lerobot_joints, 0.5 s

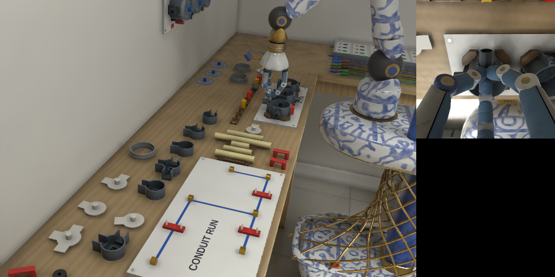R joints -22 11 -6 121 1 48 136, 409 103 84, 0 0 -100, -52 -86 0, 1, tips 0 -7 147, 8 5 147, -8 5 147. Torso joints 490. Base. Camera 255 1476 655, 22 -84 -49, -96 -28 5
{"j1.pos": -21.5, "j2.pos": 10.7, "j3.pos": -5.6, "j4.pos": 121.1, "j5.pos": 1.3, "j6.pos": 48.1, "j7.pos": 136.5, "grip.pos": 0, "thumb_x.pos": 0.0, "thumb_y.pos": -6.5, "thumb_z.pos": 147.2, "index_x.pos": 7.9, "index_y.pos": 4.6, "index_z.pos": 146.8, "middle_x.pos": -8.0, "middle_y.pos": 4.7, "middle_z.pos": 147.3, "t1.pos": 489.7, "forward.pos": 0.0, "left.pos": 0.0, "turn_left.pos": 0.0}

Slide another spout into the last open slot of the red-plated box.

{"j1.pos": -21.3, "j2.pos": 14.6, "j3.pos": -5.4, "j4.pos": 123.1, "j5.pos": 1.9, "j6.pos": 42.4, "j7.pos": 135.9, "grip.pos": 8, "thumb_x.pos": 0.0, "thumb_y.pos": 12.0, "thumb_z.pos": 136.4, "index_x.pos": -14.2, "index_y.pos": -8.6, "index_z.pos": 131.8, "middle_x.pos": 15.2, "middle_y.pos": -8.7, "middle_z.pos": 131.6, "t1.pos": 489.4, "forward.pos": 0.0, "left.pos": -0.2, "turn_left.pos": 0.0}
